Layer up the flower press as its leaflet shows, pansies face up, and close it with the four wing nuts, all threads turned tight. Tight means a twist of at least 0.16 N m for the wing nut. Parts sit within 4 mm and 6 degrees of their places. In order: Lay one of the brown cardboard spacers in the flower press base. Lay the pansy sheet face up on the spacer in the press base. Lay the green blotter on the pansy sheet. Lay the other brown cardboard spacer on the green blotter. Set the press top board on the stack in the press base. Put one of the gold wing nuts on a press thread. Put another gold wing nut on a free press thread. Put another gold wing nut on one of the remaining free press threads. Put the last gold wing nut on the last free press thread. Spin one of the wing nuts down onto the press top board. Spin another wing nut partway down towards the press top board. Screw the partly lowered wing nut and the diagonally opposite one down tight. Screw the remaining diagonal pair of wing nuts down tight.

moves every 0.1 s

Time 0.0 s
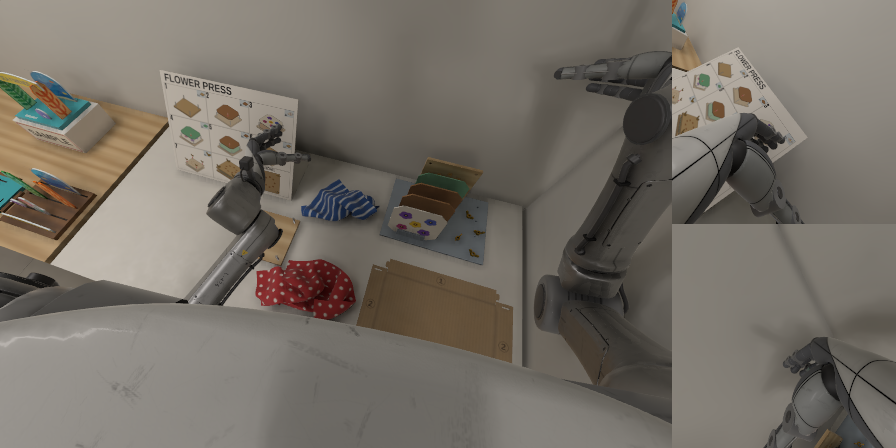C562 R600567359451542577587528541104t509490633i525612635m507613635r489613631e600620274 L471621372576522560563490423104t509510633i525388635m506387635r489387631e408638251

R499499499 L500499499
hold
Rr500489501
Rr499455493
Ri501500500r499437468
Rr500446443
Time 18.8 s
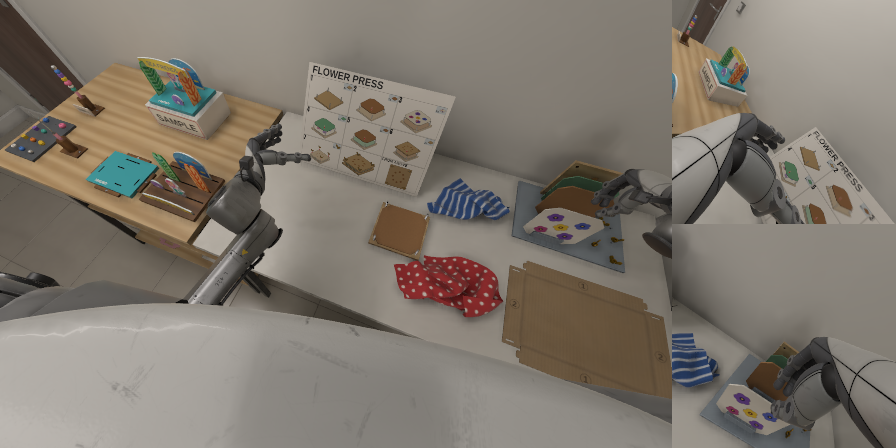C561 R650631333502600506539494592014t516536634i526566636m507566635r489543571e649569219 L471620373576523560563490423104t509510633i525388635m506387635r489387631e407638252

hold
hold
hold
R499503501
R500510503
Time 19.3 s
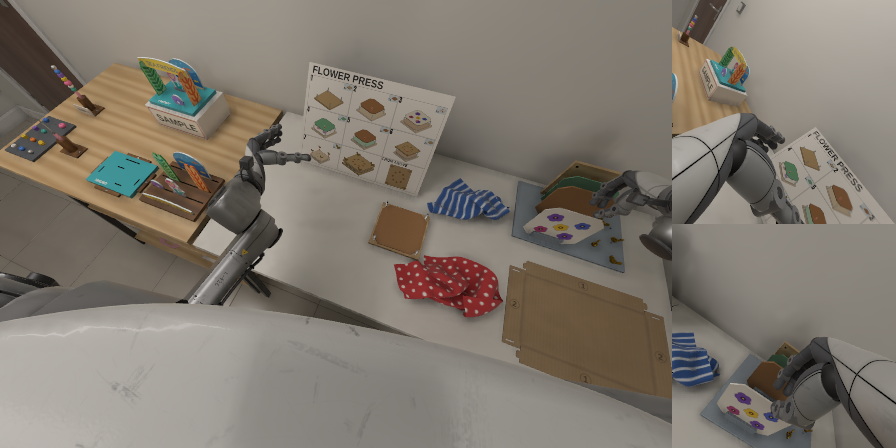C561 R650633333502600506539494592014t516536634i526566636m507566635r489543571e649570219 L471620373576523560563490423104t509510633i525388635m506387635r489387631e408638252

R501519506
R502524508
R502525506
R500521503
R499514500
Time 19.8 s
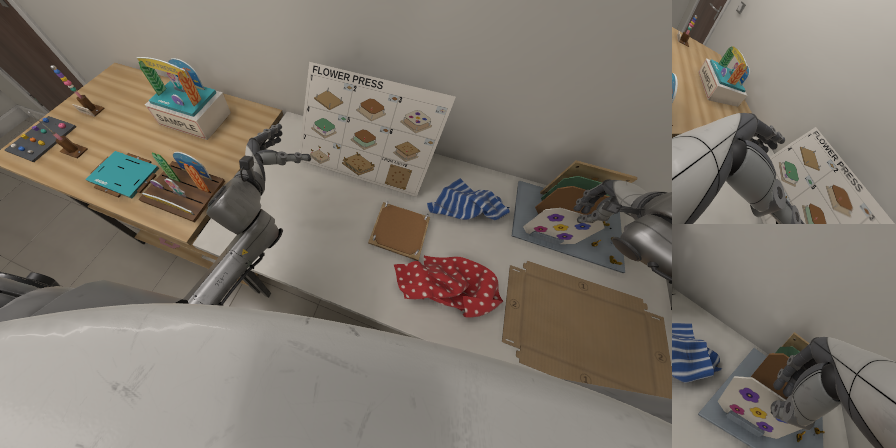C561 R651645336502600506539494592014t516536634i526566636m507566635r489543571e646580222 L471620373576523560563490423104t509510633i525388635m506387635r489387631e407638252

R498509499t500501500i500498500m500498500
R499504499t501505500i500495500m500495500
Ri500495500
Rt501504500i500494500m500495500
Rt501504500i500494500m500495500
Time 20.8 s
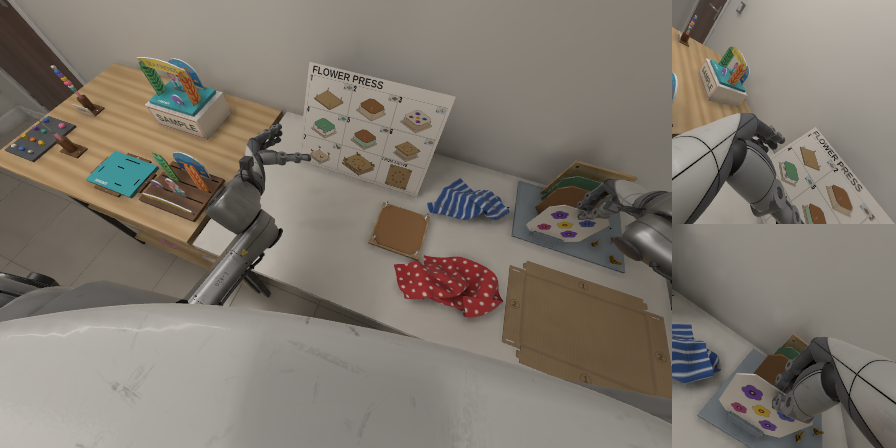C561 R651644336502600506539493592000t517542634i526557636m507557635r489543571e646580222 L471620373576523560563490423104t509510633i525388635m506387635r489387631e407638252

R497473499499502502500t502520491i497490495m499491495r500500497
R492476500497508507500t502520492i497489496m499490495r500500497
R484480500494514513500t502519493r500500497
R471484499492519518500t501519493r500500497e502495516
R459485498491521520500t502519492m499492496r500501497e501499518
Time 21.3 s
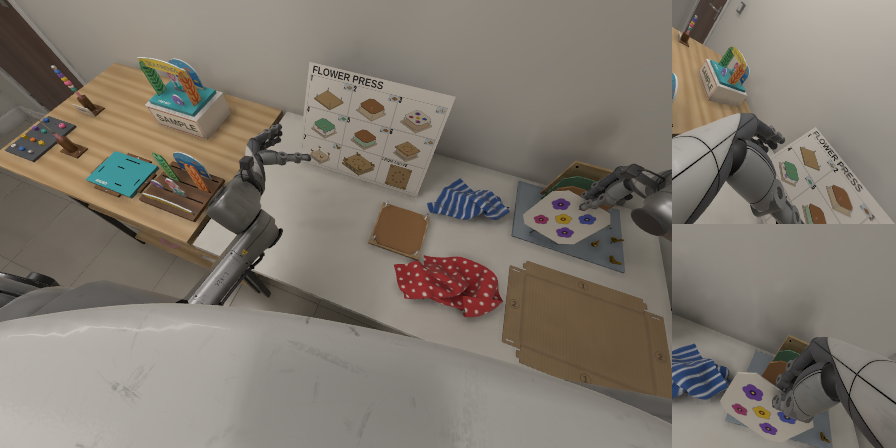C561 R644633336485599500555508583000t517543634i525557636m507556635r489544565e648574225 L471620373576523560563490423104t509510633i525388635m506387635r489387631e408638252

R450488497491522520500t501520492r500501497
R446492497491521520500t501520492r500501497
R443498498491521520500t501519492
R442503499491520520500t501519492r500501498
R441508499492520520500t501519492
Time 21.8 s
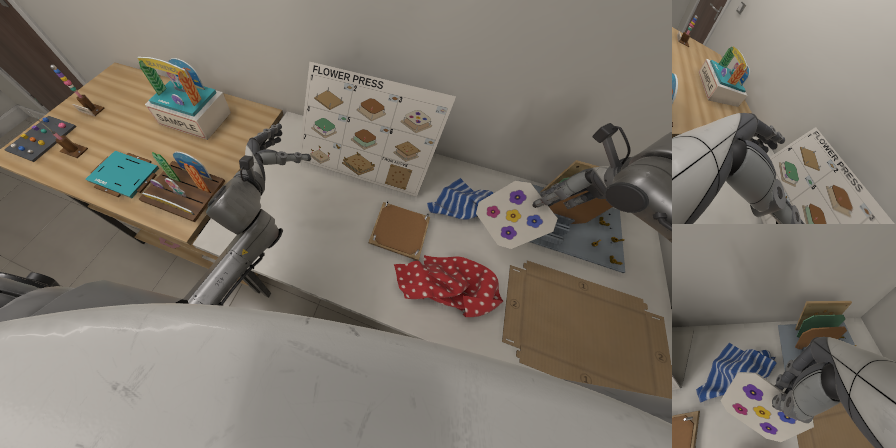C561 R615630335450587499573543553000t517543634i525557636m506556635r489545561e646582235 L471620373576523560563490423104t509510633i525388635m506387635r489387631e408638252

R441512500492520519500t501519492r500502499
R441517500492519519500t501519492
R442520500492519519500t501519492
R443524500492519519500t501519492
R445527501492519518500t500519492
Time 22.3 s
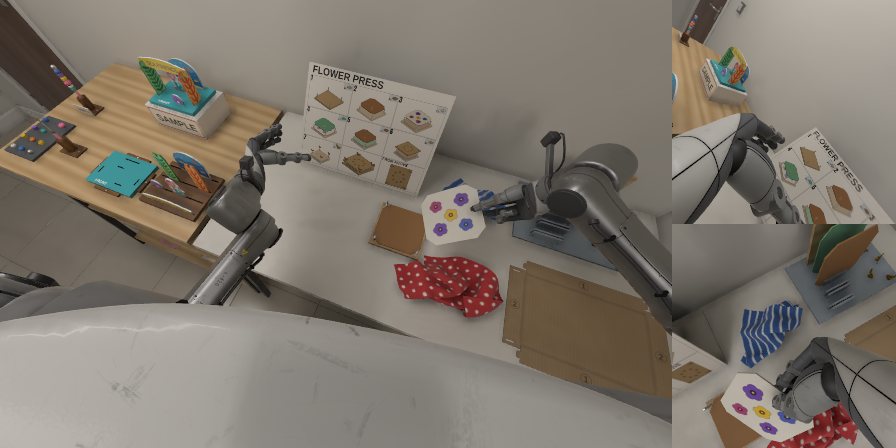C561 R583639336425565511566573519000t517543634i525557636m506556635r489547560e634601242 L471620373576523560563490423104t509510633i525388635m506387635r489387631e408638252

R449530501492519518500t500519492
R454531501492519518500t500519492
R464529500493517516500t500519492
R475524499495515514500t500519492
R486518498496511510500t500519492
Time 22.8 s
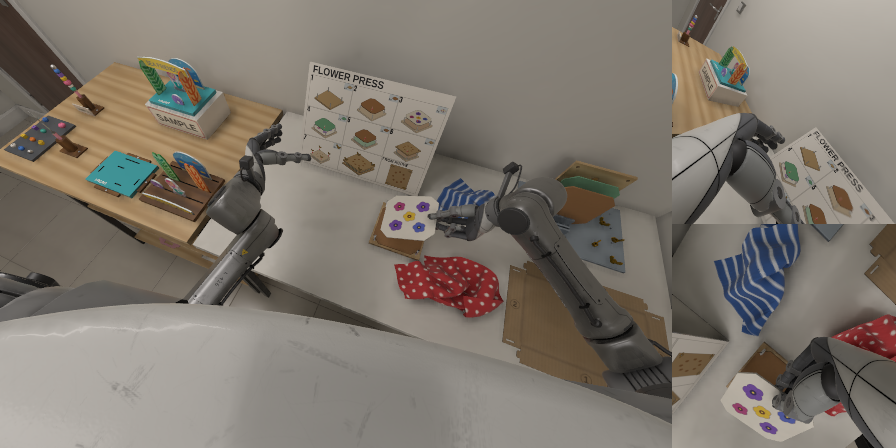C562 R561654338415541532540591488000t517543634i525557636m506556635r489547560e619619240 L471620372576523560563490423104t509510633i525388635m506387635r489387631e408638252

R494512498498507506500t500519492
R498505499t500519492
Rt499519492
Rt499519492
R500499499t499519492
R500500499t499519492
R499505499501501498500t499519492
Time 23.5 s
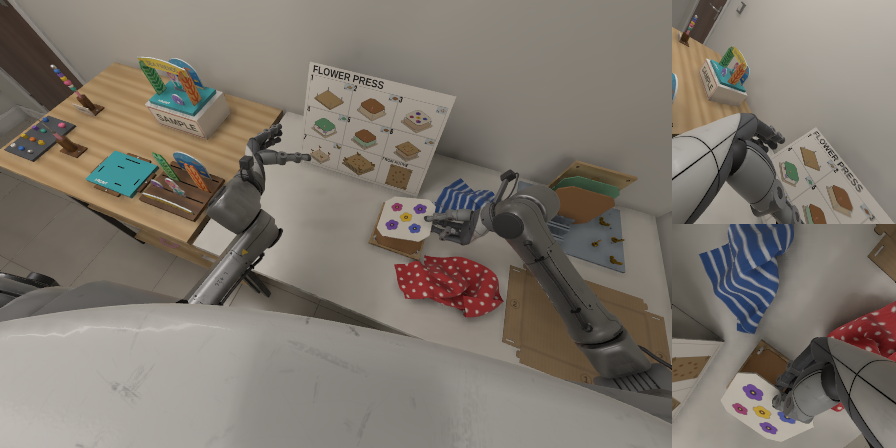C561 R560657338415539535536592486000t517543634i525557636m506556635r489547560e616622238 L471620373576523560563490423104t509510633i525388635m506387635r489387631e408638252

R497510499502501496500t499519492e497502498
R497515499503501497500t499519492
R498518499503501499500t499519492
R500519499502501502500t499519492
R500517499502500503500t499515494i498491496m500494497
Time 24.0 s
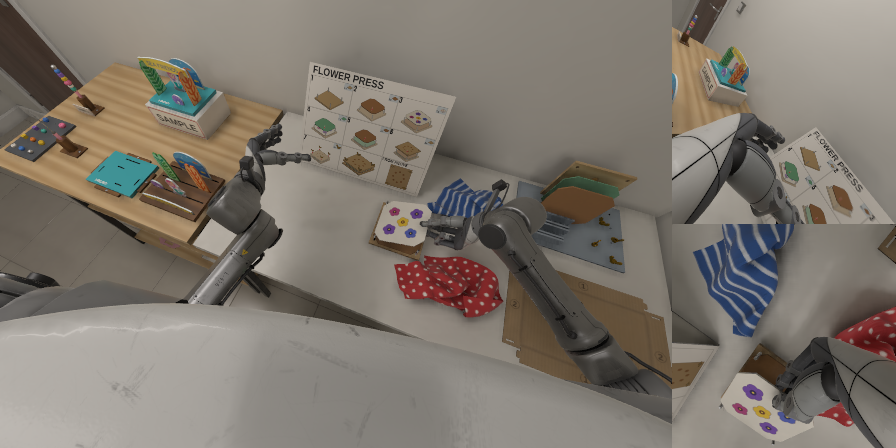C561 R559665338416540537538592489000t517543634i525557636m506556635r489547560e613624235 L471620373576523560563490423104t509510633i525388635m506387635r489387631e408638252

R500513499501500503500t499505498i500497499m500498499
R499508500499500502500t500499500i500501500m500501500
R499503500497500500500
R498500500496499498500i499501500m500501500
R499501500495499494500t500499500i500501500m500501500
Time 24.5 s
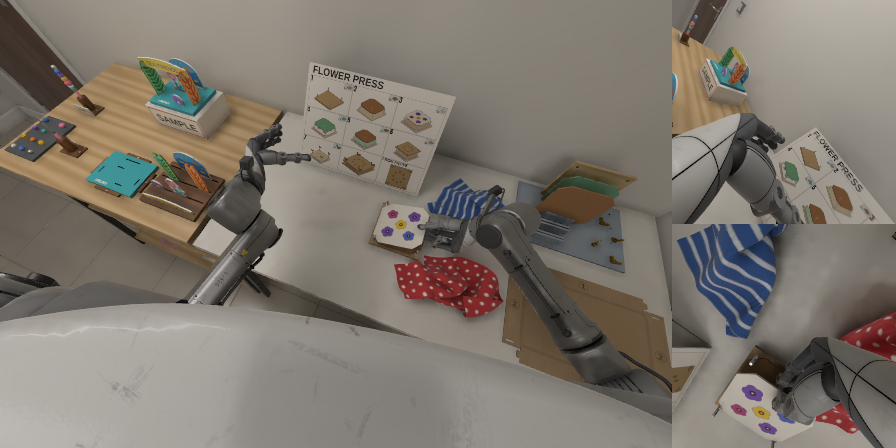C561 R559669338415539536536592487001t517541634i525558636m506558635r489547560e612625236 L471620373576523560563490423104t509510633i525388635m506387635r489387631e408638252

R501503500494499490500t500497500i500503500m500503500
R503503499494500488500t499493500i500508500m500507500r500499503
R506503497495500488500r500497507
R509502495497500491500t500497500i500504500r500497507
R511501494498500495500r500498507
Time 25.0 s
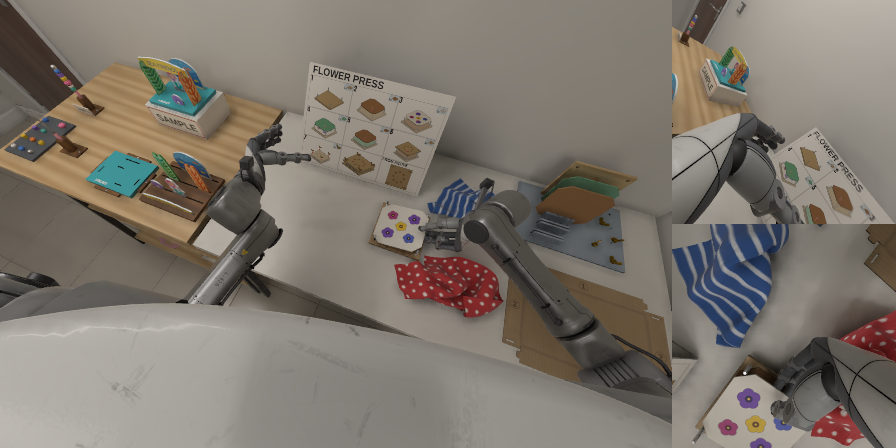C562 R562672337423556531552583479014t516535634i525566636m507565635r489545565e613623242 L471620373576523560563490423104t509510633i525388635m506387635r489387631e408638251

R513499493499500498500
R516496493500499499500r500500503
R520486493501497497500
R524474495502494495500
R534464499503489493500e531471504
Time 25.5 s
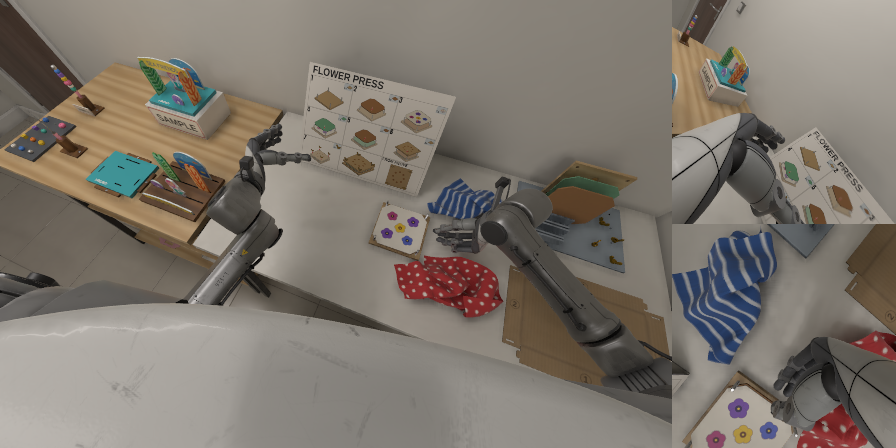C561 R572667334426561528558579481014t516535634i525565636m507566635r489544571e619619239 L471620373577523560563490423104t509510633i525388635m506387635r489387631e408638252

R546457504504486490500
R554455508504485489500
R557457512505485489500
R559459514505484489500
R560461516505484489500
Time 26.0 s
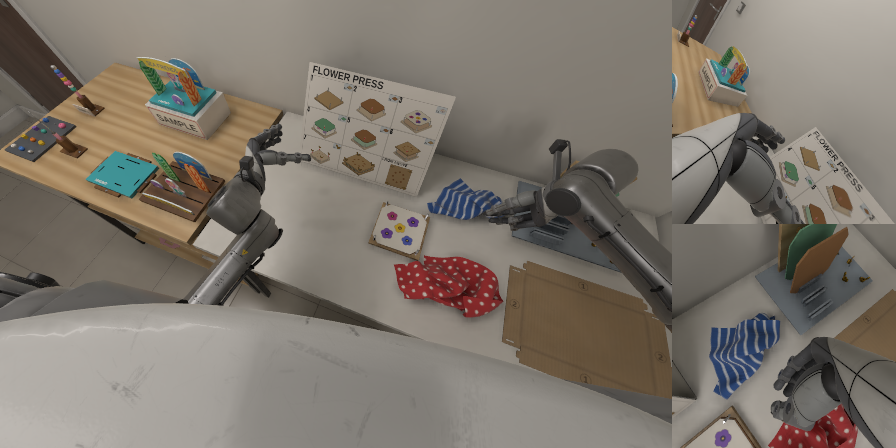C561 R600645338433573514574567506014t516535634i525565636m507566635r489544571e637598242 L471620373576523560563490423104t509510633i525388635m506387635r489387631e408638251

R560463517505484489500
R560465517505484488500
R559468517505484487500
R559470518506483486500
R559474518507481485500
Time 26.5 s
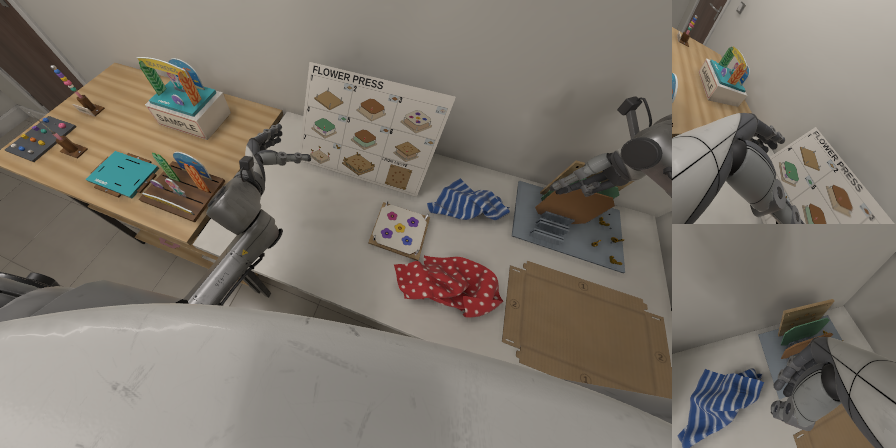C561 R633628347448585503581548535014t516535634i525565636m507566635r489544571e645580246 L471620372576523560563490423104t509510633i525388635m506387635r489387631e408638251

R557478517507479484500
R553485516508477482500
R549492514509475480500
R541503512509472479500
R533511508510471479500
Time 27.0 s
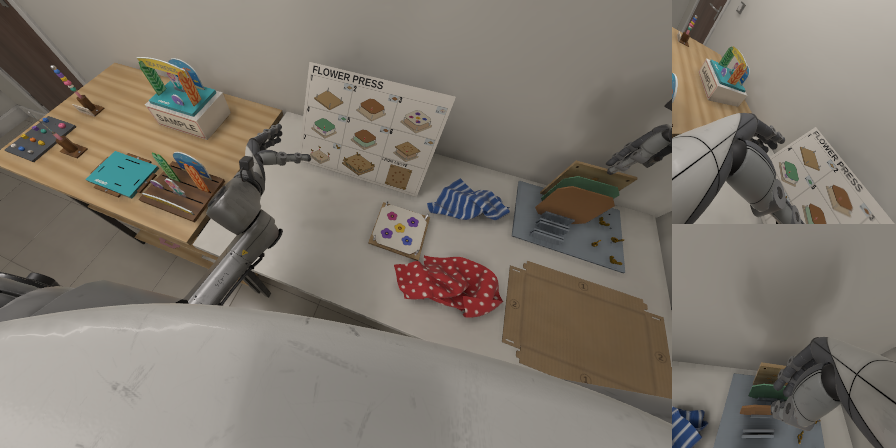C562 R662623355478597498566516573014t516535634i525565636m507566635r489544571e647573248 L471620372576523560563490423104t509510633i525388635m506387635r489387631e408638251

R523517505509475481500e500506490
R515519503508480484500e500506491
R506517501505486489500e498509494
R501512500503491493500e498508496
R498507499502496497500
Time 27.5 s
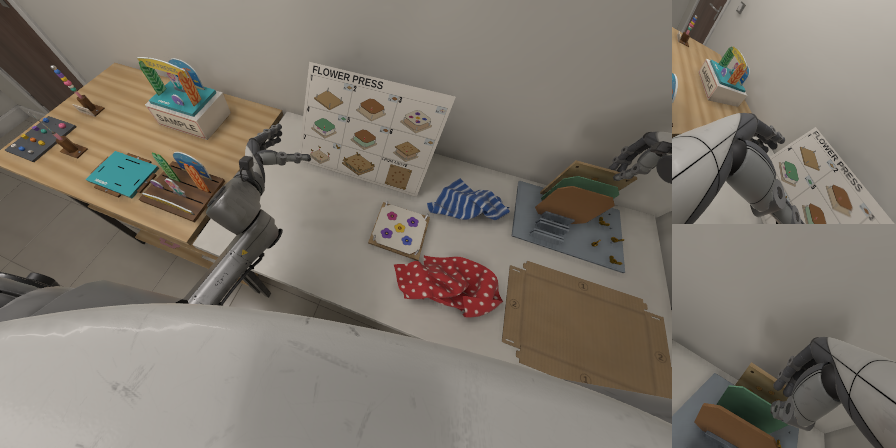C561 R672631358502600505540494592014t516535634i525565636m507566635r489544571e647576244 L471620372576523560563490423104t509510633i525388635m506387635r489387631e407638251

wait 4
R498499499
hold
R498499499
hold
hold
hold
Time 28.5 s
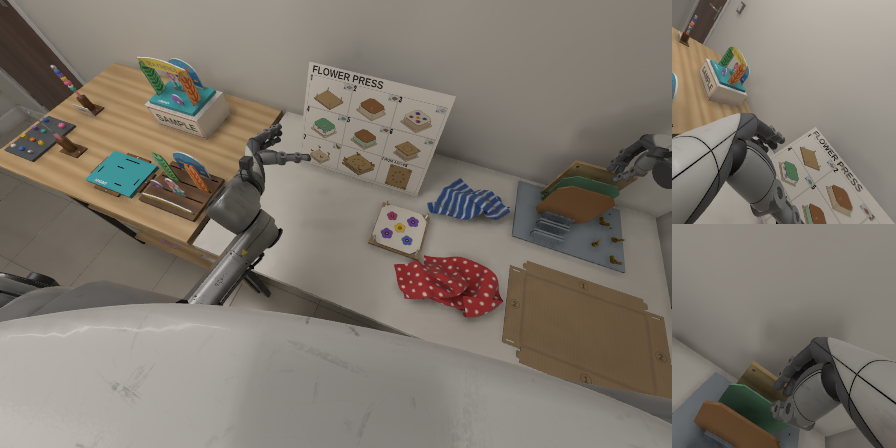C561 R671632357502600506539493592014t516535634i525565636m507566635r489544571e647576243 L471620372576523560563490423104t509510633i525388635m506387635r489387631e407638251

R499503501
R500509503
R501518506
R502525508
R501525506
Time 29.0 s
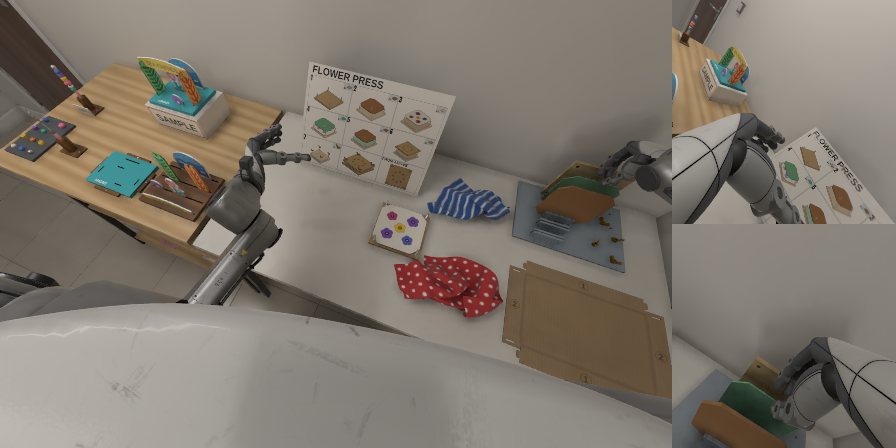C562 R672641360502600506539494592014t516535634i525565636m507566635r489544571e645581247 L471620372576523560563490423104t509510633i525388635m506387635r489387631e407637251

R500522503
R499515500
R499509499t500501500i500497499m500498500
Rt501504500i500494499m500496500
hold
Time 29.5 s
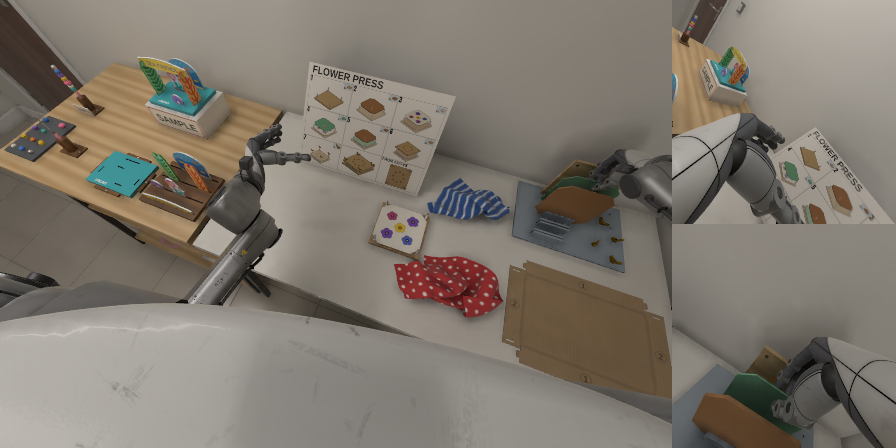C561 R673647361502600507539493592008t516537634i525561635m506562635r489544571e642585249 L471620373576523560563490423104t509510633i525388635m506387635r489387631e408638252

Ri500496500m500496500
Rt500503500i500496500m500496500
R499498498t500503500m500496500
Rt500503500i500496500m500496500
Rt500499500i500499500m500501500
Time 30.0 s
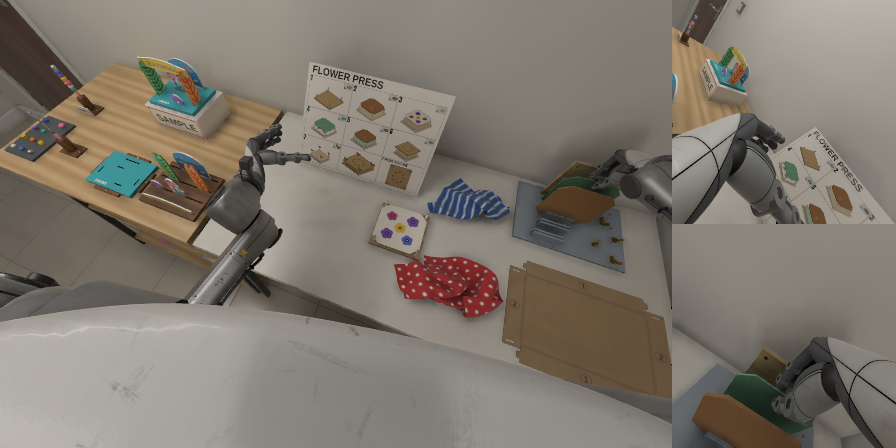C561 R673647361502600506539493592000t517540634i525557636m507557635r489544571e642585249 L471620372576523560563490423104t509510633i525388635m506387635r489387631e407638251

Rt501507497i499497498m500498498r500500499
Rt502516494i498494497m500494496r500500497
R499497500t502521492i498492496m499491495
R499489499t502518493i498491497r500500497
R499479499t501517493i498491496r500500497
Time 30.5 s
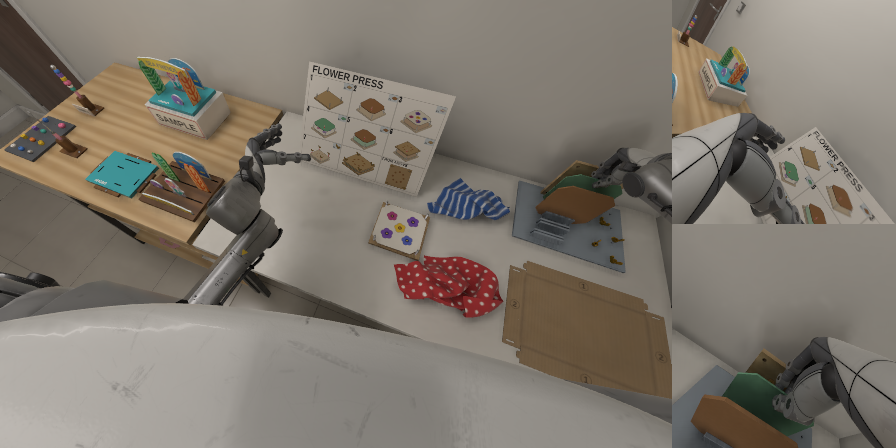C562 R673646361502600506539493592000t517543633i525557635m506557634r489544568e643584248 L471620372576523560563490423104t509510633i525388635m506387635r489387631e407637251

R498468499t501517493r500500497
R498458499t501517493m500492496r500501497
R496444500t501517493r500501497
R493432502t501517493r500501497
R486430505499501501500t501517493r500501497e508466506
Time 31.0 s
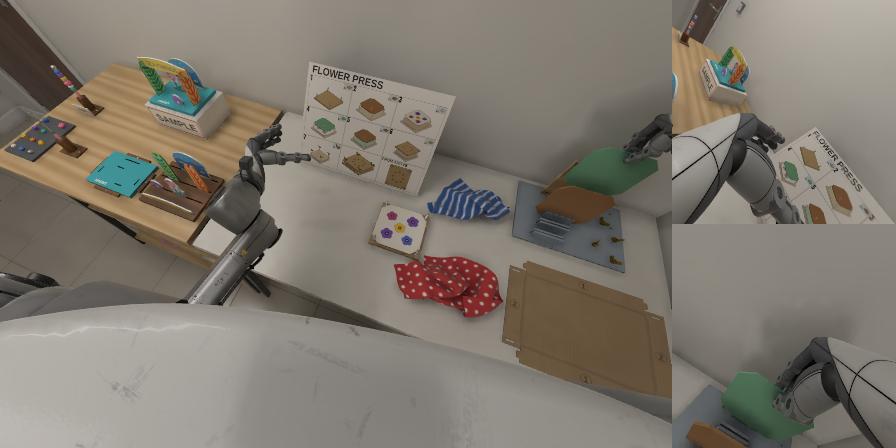C561 R671618362503600507539493592000t517543633i525557635m506556634r489545563e647573247 L471620372576523560563490423104t509510633i525388635m506387635r489387631e407638251

R479437508498504503500t501517493e505469514
R468450511496510509500t500517493r500501498e500479523
R458464513494515515500t500517493r500501499e494492531
R450480511492518518500t500517493e491499533
R444493507492520519500t500517493e490505529
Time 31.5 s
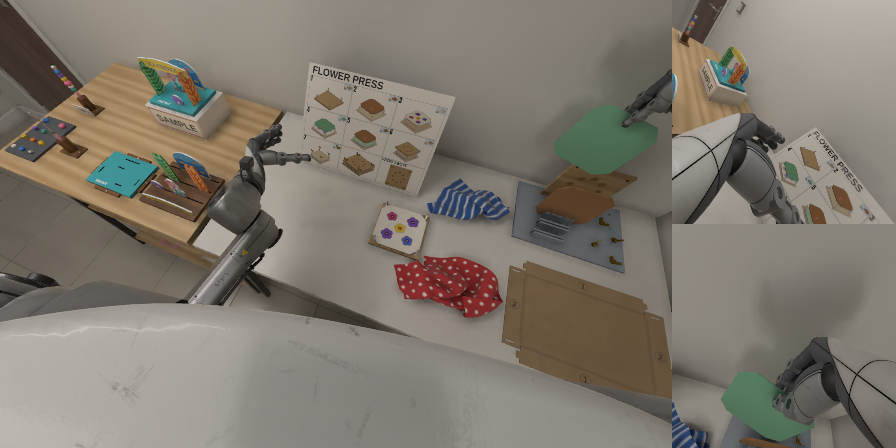C562 R650599367481598499559512580000t517543633i525557635m506556634r489546560e647564257 L471621372576523560564490423104t509510633i525388635m506387635r489387631e408637251

R442505500492520519500t500517493e490512522
R440513494492520519500t500517493
R440520489492519519500t500517493
R440524486492518518500t500517493
R441527483492517517500t500517493
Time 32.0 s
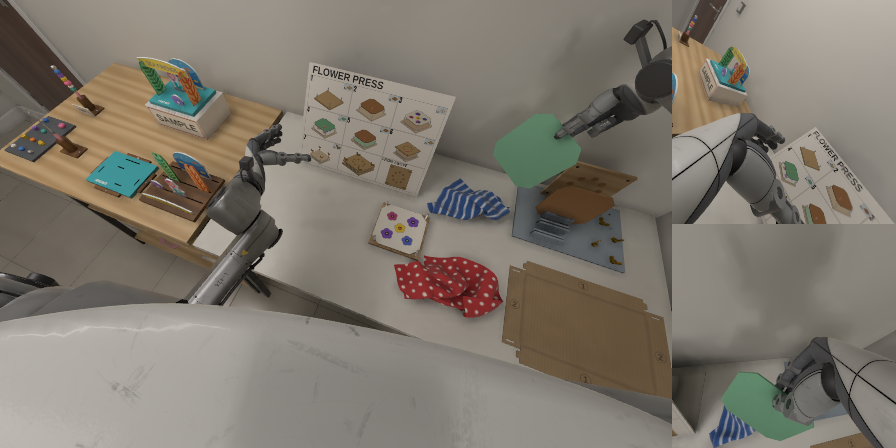C562 R618607363450586499574543552000t517543633i525557635m506556634r489546560e643573264 L471620372576523560563490423104t509510633i525388635m506387635r489387631e408638251

R441530479492517517500t500517493
R442532477493517517500t500517493
R443533475493517517500t499517493
R444535473493517517500t499517493
R446537472493517517500t499517493
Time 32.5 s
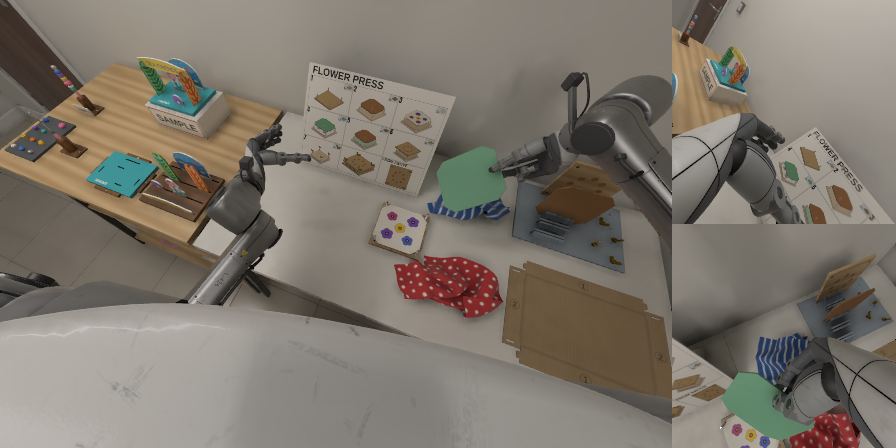C562 R588624351428568510568570522000t517543633i525557635m506556634r489546560e637590259 L471620372577523560563490423104t509510633i525388635m506387635r489387631e408638251

R448539472493517517500t499517493
R450540473493516517500t499516493
R453543474493516517500t499516493
R459545476493517516500t499517494
R470542482494515514500t499517494m500493497
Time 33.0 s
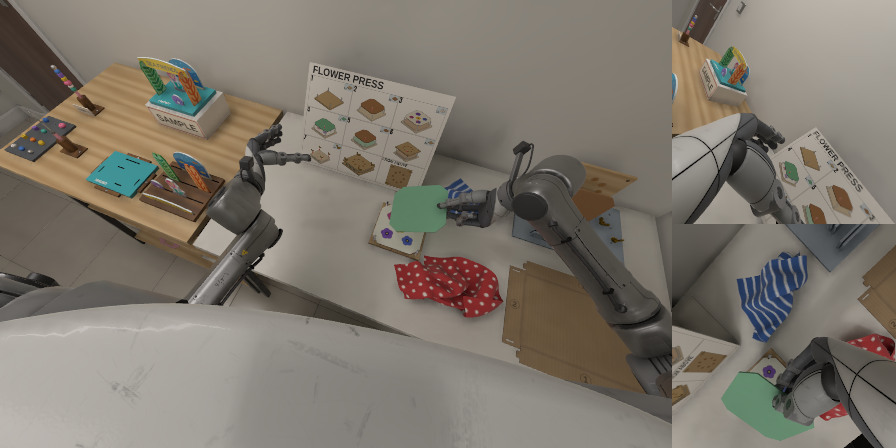C561 R563646339416546527547588494000t517543633i525557635m506556634r489546560e625612246 L471620372577523560563490423104t509510633i525388635m506387635r489387631e408638251

R481538488495512511500t499517494
R490528494497508508500t499517493e487514487
R496518497498505505500t499517493
R499508499t499517493
R500502499t498517493m499492496
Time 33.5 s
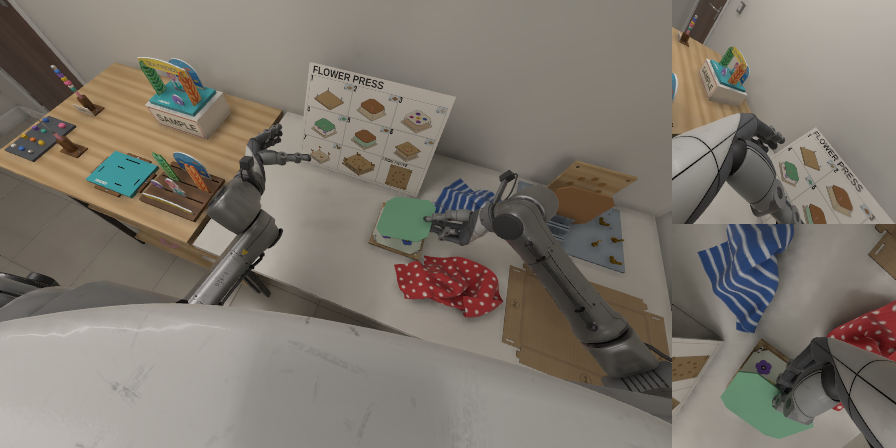C561 R560657338414539534536592485000t517543633i525557635m507556634r489546560e618620238 L471620373576523560563490423104t509510633i525388635m506387635r489387631e408638251

Rt498516494
Rt498516494
Rt498517493
Rt498517493
Rt498517493
R501499500t498517493
Rt498517493
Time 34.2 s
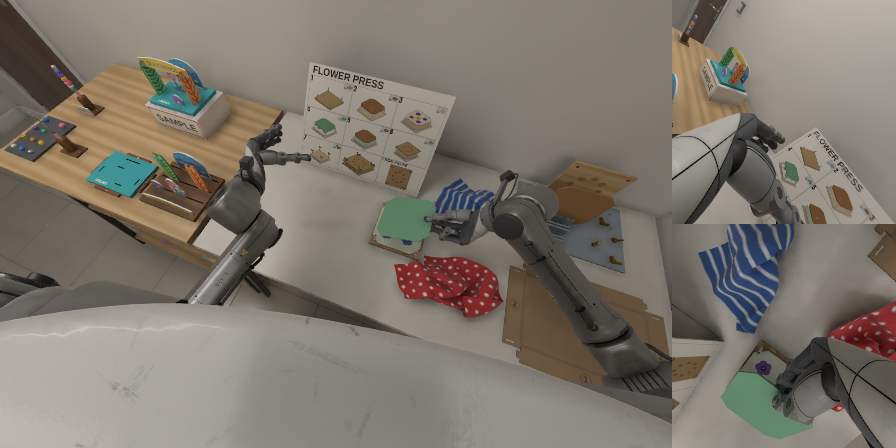C561 R560657338414539534536592485000t517543633i525557635m507556634r489546560e618620238 L471620373576523560563490423104t509510633i525388635m506387635r489387631e408638251

Rt498517493i499491497
Rt498517493
Rt498516494
R499502499501500500500t498517493i498492496
R498507500502499499500t498517493
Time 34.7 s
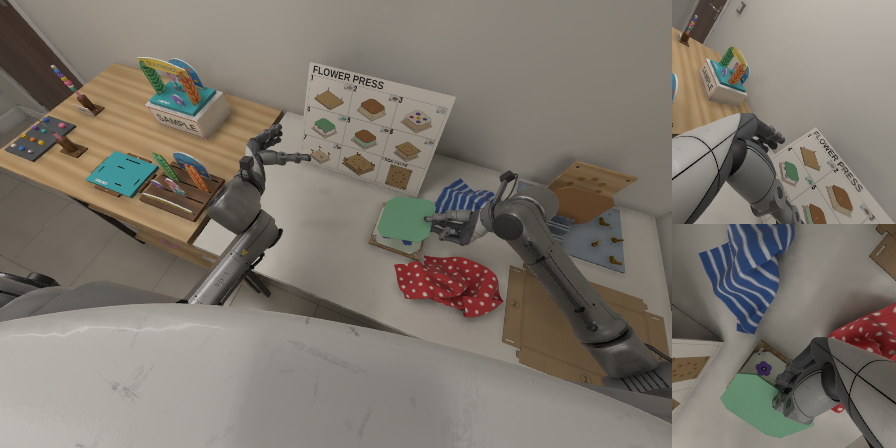C561 R560657338414539534536592486000t517543633i526556635m507556634r489546560e618620238 L471620373576523560563490423104t509510633i525388635m506387635r489387631e408638251

R497513500503498499500t498517493
R498518500503498500500t498517493
R499520499503499502500t498517493
R500518499502500504500t498517493
R501513499501501504500t499508497i499496499m499496498
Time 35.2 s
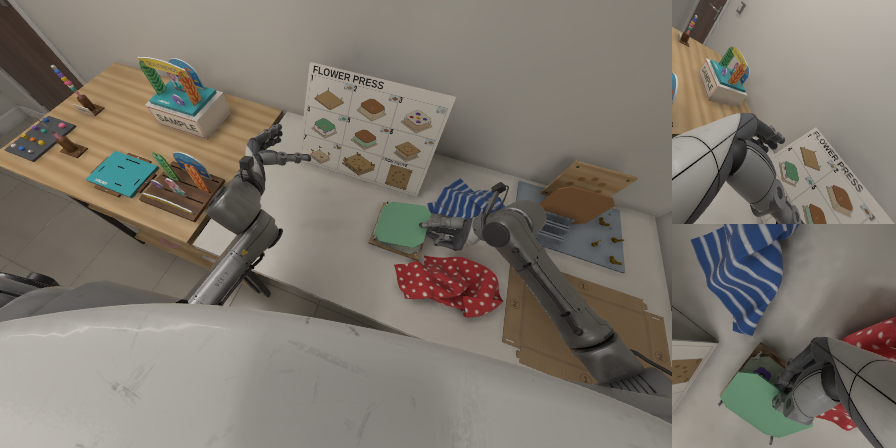C561 R560667338412534534533594491000t517543633i526556634m507556634r489546560e615623236 L471620373576523560563490423104t509510633i525388635m506387635r489387631e408638252

R500508499t500499500i500499500m500499500
R499504499498501499500i500501500m500501500
R498501500496502497500
R498500500495502494500t500500499i500501500m500502500
R499501500495501491500t500499500i500501500
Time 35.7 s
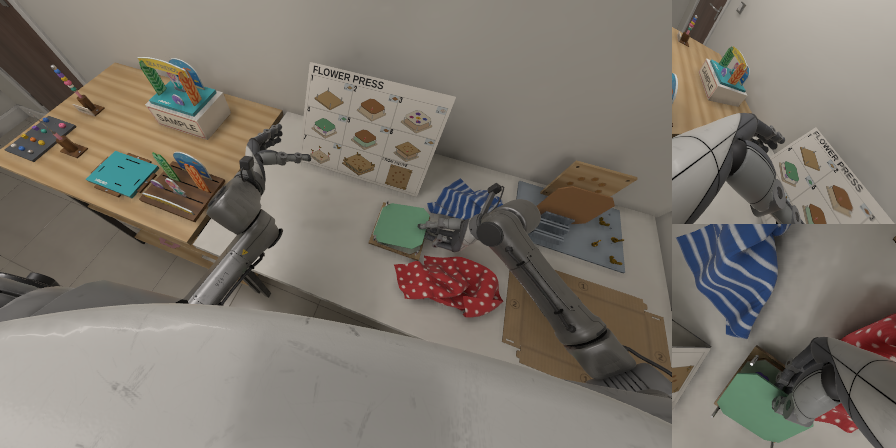C561 R559669338415541534538591485001t517540633i526558635m507558635r489546560e614623237 L471620373576523560563490423104t509510633i525388635m506387635r489387631e408638252

R501503499494500488500t499496500i500506500m500505500
R504503497494500486500t499495501i500506500m500507500r500498505
R507502497496500488500i500506500r500499506
R510501495497500492500r500499506
R512500494r500499506
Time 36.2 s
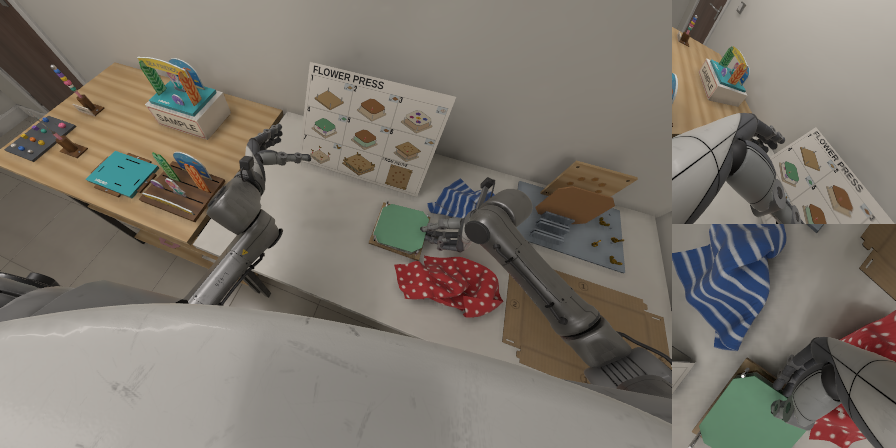C562 R564672337425558530554581478013t516536634i526565635m507565635r489545567e615622243 L471620373576523560563490423104t509510633i525388635m506387635r489387631e408638251

R515498493
R519491493501498498500t500499500i499501500m500501500r500499504
R522479494502494496500
R530467496503490493500
R543457500504487490500e535464504
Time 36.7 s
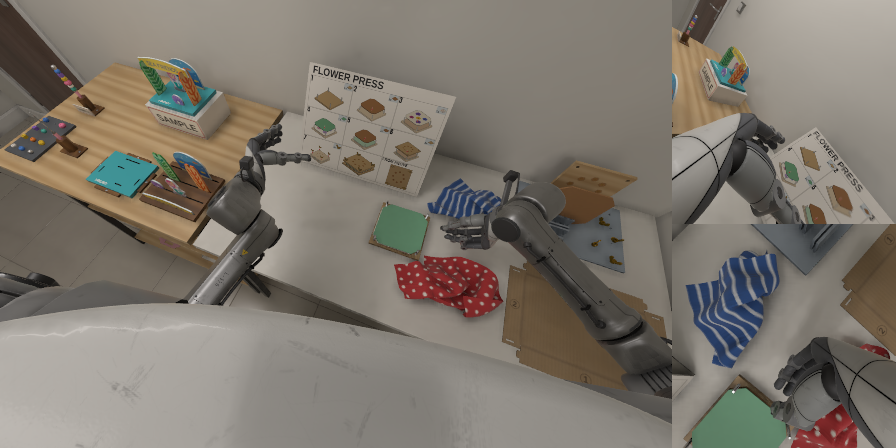C561 R577662334427563525562577487015t516535634i525566635m507566635r489544571e623615240 L471620373577523560563490423104t509510633i525388635m506387635r489387631e408638251

R553453504505484489500e538456506
R560454508505483488500e535454506
R562457511505482488500e530455506
R562458512505482487500
R562460513505482487500
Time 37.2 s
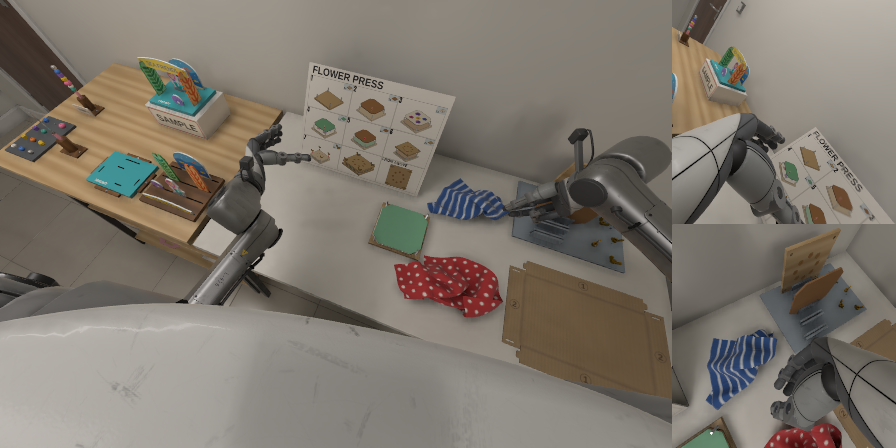C561 R609639338437577509578561516015t516535634i525566635m507566635r489544571e640592242 L471620373576523560563490423104t509510633i525388635m506387635r489387631e408638251

R562463514506482487500
R562467514507481485500
R562470513507479484500
R559475512507477483500
R556481512508475481500
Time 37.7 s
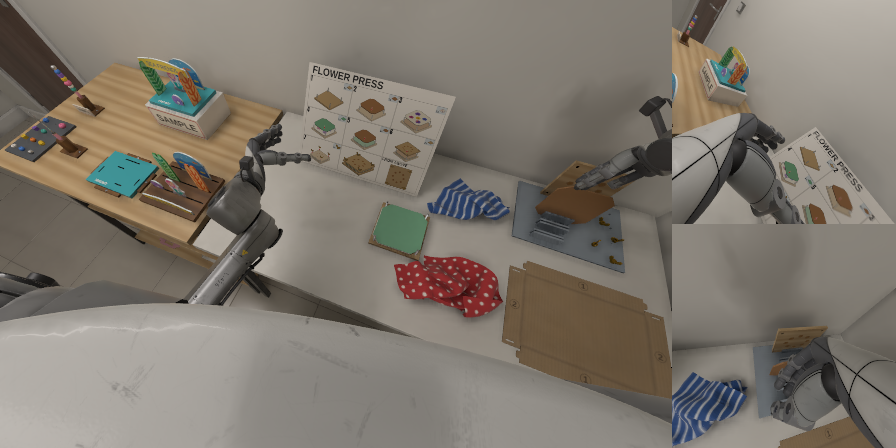C561 R640625345456590499579538548015t516535634i525566635m507566635r489544571e647575242 L471620372576523560563490423104t509510633i525388635m506387635r489387631e408638251

R550491510510472478500
R542501507511469476500
R530511504510470477500
R520517502509474480500
R510518500507481486500
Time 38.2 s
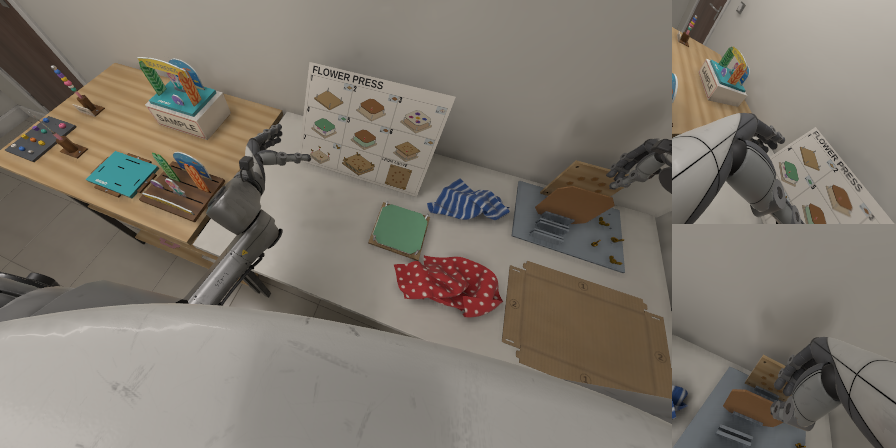C561 R662627349494600502550501586015t516535634i525566635m507566635r489544571e649572237 L471620372577523560563490423104t509510633i525388635m506387635r489387631e407638251

R503515500505487491500
R499511500503493495500
hold
hold
hold
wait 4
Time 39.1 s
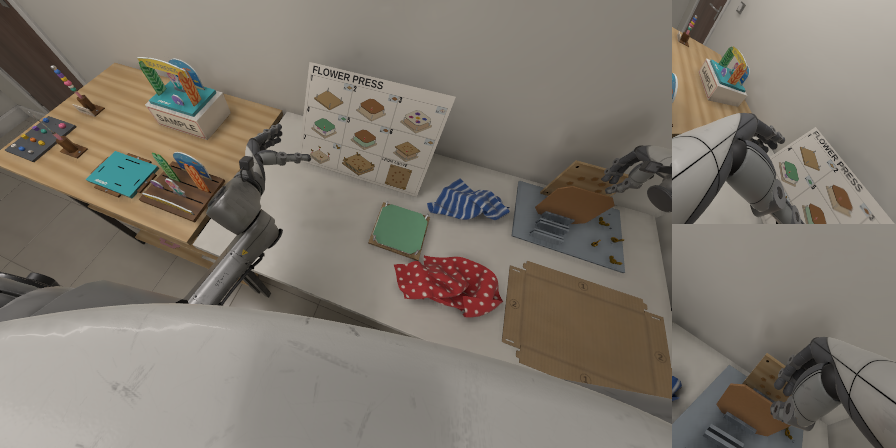C561 R664632349502600506539493592015t516535634i525566635m507566635r489544571e648574234 L471620373576523560563490423104t509510633i525388635m506387635r489387631e407638251

R499503500
R500510502
R501519506e496511510
R502525508
R502525506
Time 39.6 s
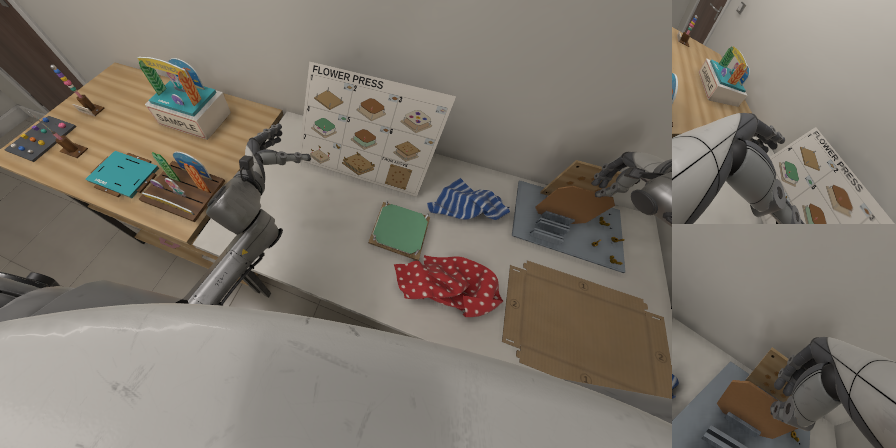C561 R665641352502600506539494592015t516535634i525566635m507566635r489544571e647578237 L471620373576523560563490423104t509510633i525388635m506387635r489387631e407637252

R500522503
R499515500
R499509499t500502500m500499500
R499503499t501505500i500497500m500496500
hold
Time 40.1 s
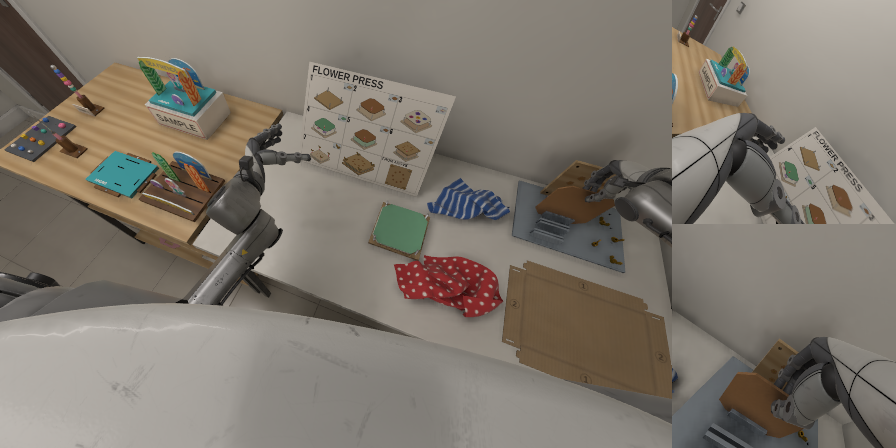C561 R665647353502600506539493592011t516537634i525565635m507564635r489544571e645583239 L471620372576523560563490423104t509510633i525388635m506387635r489387631e407637252

Rt501504500m500496500
Rt501504500i500497500m500496500
Ri500497500m500496500
Rt501504500i500497500m500495500
Rt500501500i500497500m499500500
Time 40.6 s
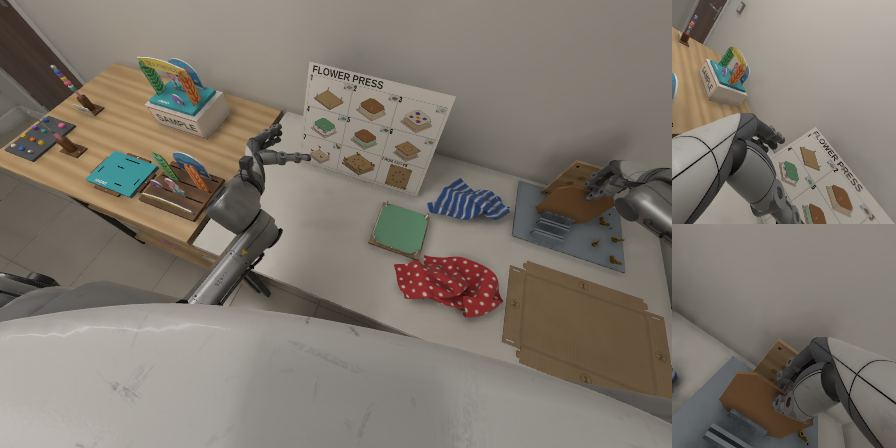C561 R665647353502600506539493592002t517541634i525561635m507559635r489544571e645583239 L471620373576523560563490423104t509510633i525388635m506387635r489387631e407638252

Rt500499500i500497501
Ri500496501
Rt500502500i500500499m500499500
Rt501511497i499497498m500495498r500500498
Rt502519493i499495496m500492496r500500497
